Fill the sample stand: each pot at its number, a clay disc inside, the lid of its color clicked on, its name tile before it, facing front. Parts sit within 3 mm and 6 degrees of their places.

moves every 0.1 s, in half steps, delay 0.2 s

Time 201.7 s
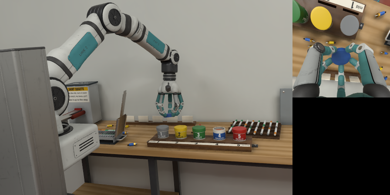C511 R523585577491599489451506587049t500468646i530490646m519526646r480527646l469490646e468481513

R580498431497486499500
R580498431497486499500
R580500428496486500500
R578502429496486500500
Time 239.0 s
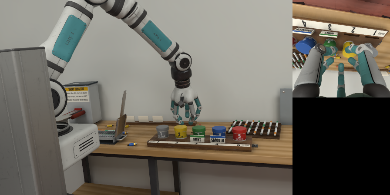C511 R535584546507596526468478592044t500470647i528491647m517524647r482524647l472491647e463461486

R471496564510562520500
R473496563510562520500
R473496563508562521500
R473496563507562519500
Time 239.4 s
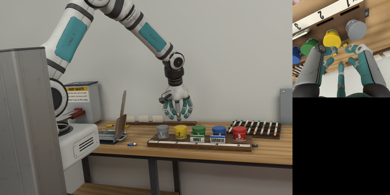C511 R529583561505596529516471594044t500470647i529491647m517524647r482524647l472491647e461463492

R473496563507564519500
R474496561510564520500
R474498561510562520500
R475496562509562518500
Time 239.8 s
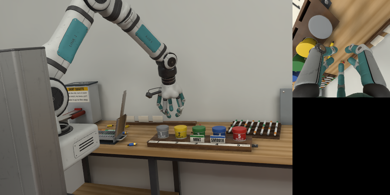C511 R523583576506595531561472574044t500470647i529491647m517524647r482524647l472491647e460465498

R473496563507562519500
R471496564508562521500
R472496566510562520500
R472498569510562520500
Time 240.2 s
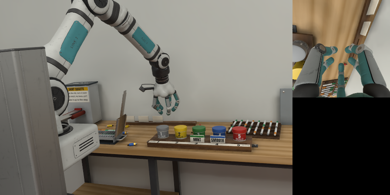C511 R517582590507594533591480537044t500470647i529491647m517524647r482524647l472491647e458467503

R473500570510564520500
R474506572507564519500
R476514573507560519500
R480522571509556518500
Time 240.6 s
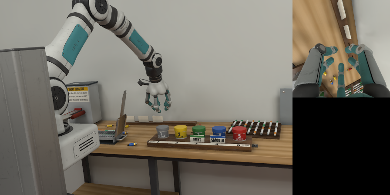C511 R511582605509593535599494490044t500470647i529491647m517524647r482524647l472491647e457471511

R489528556508546514500
R495528538506534510500
R499524522504524507500
R502516511502514503500
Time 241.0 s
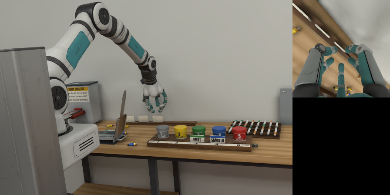C511 R507587620512593535587507452044t500470647i529491647m517524647r482524647l472491647e456479520

R505508504501508502500
R503502501
hold
hold
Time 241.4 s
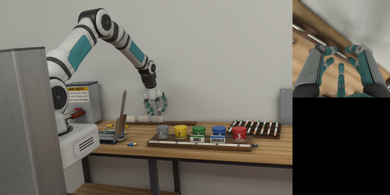C511 R508591624513593535580511441044t500470647i529491647m517524647r482524647l472491647e457484523

hold
R503506501501500502500t500503500i497501500m499498500r502497500l503501500
R505514504t500505498i495501498m496495497r503495498l505502498
R506528506t500502500i499500500m499498500r501499500l501500500
R506534506i499500500r501499500l501500500
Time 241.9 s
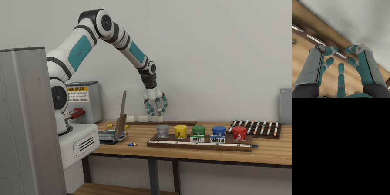C511 R508592624513593535580511441043t500471647i528491647m517523647r482524647l472491647e457484524

R504532502m501501501
R502520499
hold
R499500498
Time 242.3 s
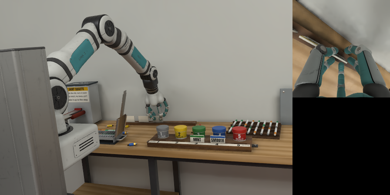C511 R509599626513593535580512441038t500473647i526492646m516521647r484522646l474491646e459489527

hold
Rt500504500i497501500m498497500r502498500l503501500
R501498497t500508500i494502500m495494500r504495500l506502500
Rt500510500i491503500m494492500r506492500l509503500
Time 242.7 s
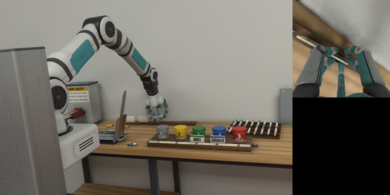C511 R509601626513593535580512441038t500473647i526492646m516521647r484521646l475491646e459489527

Rt500509500i490503500m493491500r506491500l510504500
Ri495501500m496495500r503496500l505502500
Rt500505499i495502499m497496499r500500499l500500499
Rt500504498i496501498m497496497r503496497l505501497
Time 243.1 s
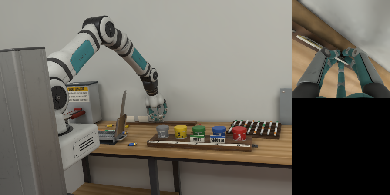C511 R509601626513593535580512441019t500483647i517495647m510513648r489515647l482495647e459489527

Rt500508495i490503494m493491493r508490493l512503493
Rt500511493i486505491m489486489r511485490l518505490
Ri487505492r511485490l518505490
Ri489504493
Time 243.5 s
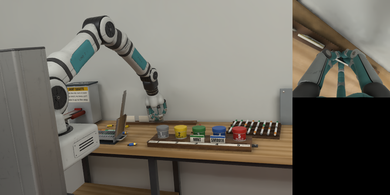C511 R509601626513593535580512441010t500488645i511496644m508509645r491512645l485496645e459489527

R501498497
R500498496t500507496i492503495m492492493r508490493l513503493
R498498492t500505497i495503497m494494495r507492495l510502495
R497496490r507492494
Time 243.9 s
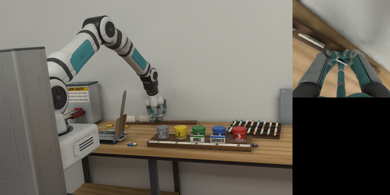C511 R509601626513593535580512441008t500488645i509496643m507507644r491510645l486497645e459489527

R497496490l511502494
R498498489
R499498491
R499496494
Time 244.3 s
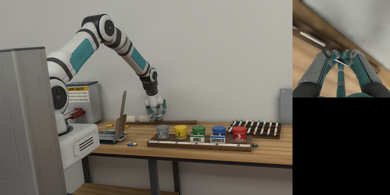C511 R508600624513593535580512441009t500488645i509496644m508508644r491511645l486497646e459488526

hold
hold
hold
R498492492
R496482486500498500500
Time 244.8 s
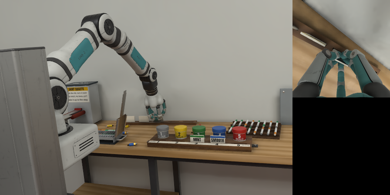C511 R508600624513593535580512441009t500488645i509496644m507508644r491511645l486497646e458487526

R494466478500494500500
R490454469501488497500
R488440458498470489500
R487432447495450484500
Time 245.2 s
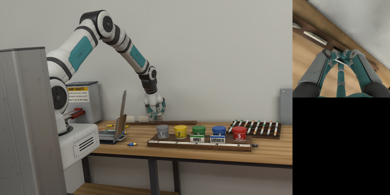C511 R507597621512593536581512442009t500488645i509496644m508508644r491511645l486497645e458484523

R487434440494438483500t500506496i494503495m493493494r508491493l512502493
R489442436494434483500t500508495i492504494m492492493r509490492l514503492
R493450434495434480500t500509495i490504493m491490492r510488491l515503491
R496458432495434480500l516504491
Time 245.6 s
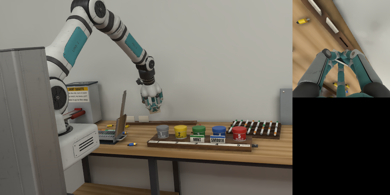C511 R504583611510592537596501471009t500488645i509496643m508507644r491511645l486497645e454471513

R498464431493434481500t500509495
R501470432493434481500m490490492
R502474431493434481500
R502478431493434481500
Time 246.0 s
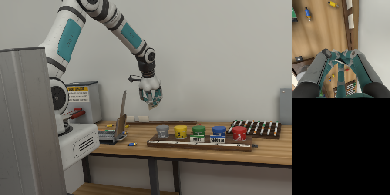C511 R503574597505593537597486520008t500488645i509496643m508507644r492510645l486497645e451462501

R502482431495432480500
R502486431495432480500
R504486430493434481500
R506488429493434481500
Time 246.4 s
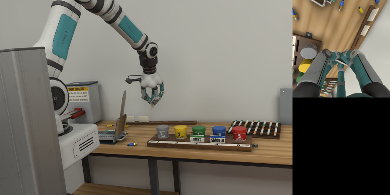C511 R503570584502594535577476559008t500488645i509496643m507507644r492511645l486497645e448457492

R504494430495434480500
R503500428495434480500
R503510428495434480500
R502522431493434481500
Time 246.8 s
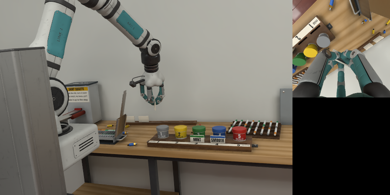C511 R504568567499595531529471591008t500488645i509496643m507507644r492511645l486497645e445454485

R503538440493434481500
R504552449495436480500
R501568460495436480500
R500576469495438480500
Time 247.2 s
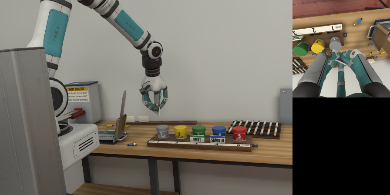C511 R504573552499596526478474594008t500488645i509496643m507507644r492510645l486497645e444452480

R501570483495448484500
R499558491495460489500
R498542497498474492500
R498526497500486496500t500507496i492504495m492492493r508490492l513502492
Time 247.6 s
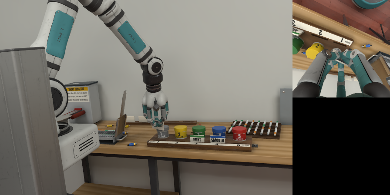C511 R505588546501597523437483575008t500488645i509496643m507507644r492510645l486497645e450455484

R501512497t500505497i495503497m494494495r507492494l510501494
R499504498
R500500500
hold
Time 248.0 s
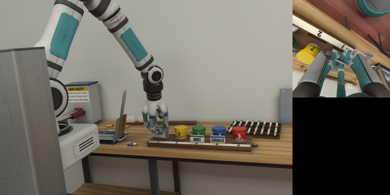C511 R505595545501598522427486566008t500488645i509496643m508507644r492511645l486497645e453457487

hold
R499506498503502498500
R499514498507504496500
R500514496
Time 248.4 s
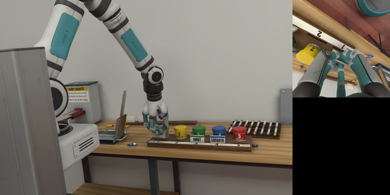C511 R505595545502597522427486567008t500488645i510495643m508507644r492511645l486497645e454457488

R500510496
hold
R500500496
R500500493
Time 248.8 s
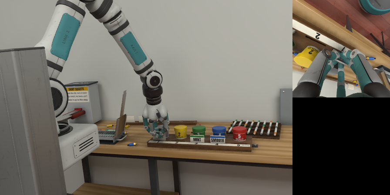C511 R505598545503597525428485568008t500488645i510495643m508507644r492511645l486497645e455458488

R500500493
R501500495
R502500496499500498500
R500502500495500496500
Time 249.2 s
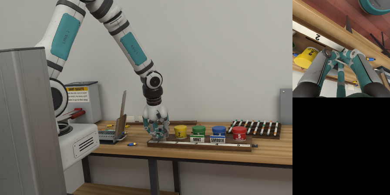C511 R505599544504597525428485567008t500488645i510495643m508507644r492511645l486497645e455458488

R499504503492500495500t500506497i494504496m492494495r507491494l511502494
R499506505494500494500t500508496i492504495m491492493r508490492l513502492
R498506504497502495500
R498504501t500506497i494503496m493494495r506492494l510501494
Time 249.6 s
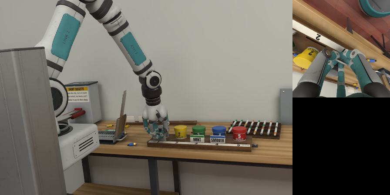C511 R505600545506598521427490568008t500488645i510496643m508507644r492511645l486497645e455458489

hold
hold
hold
R501500497504490495500t500504497i496503497m494496496r506493495l509501495
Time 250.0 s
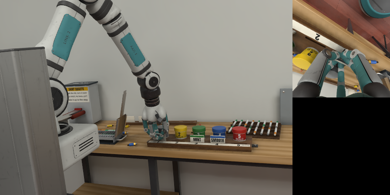C511 R505601545508598520428492569008t500488645i510496643m508507644r491511645l486497645e455459490

R501500497508484493500t500501499i500501500m497500499r503497498l505500498
R501498497506488494500t500493502i508499503m503507502r498504501l497497501
Rt500489502i512497503m506511502r496508501l492496501
Rt500488502m507512502r496509501l492495501
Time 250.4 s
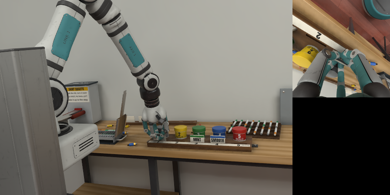C511 R505601545509597524423492563010t500487645i510495644m507508645r490511646l485497646e455459490

Rt500491501l493496501
Rt500497500m502503500r498502500l497499500
Rt500501500
Rr500499500l501501500
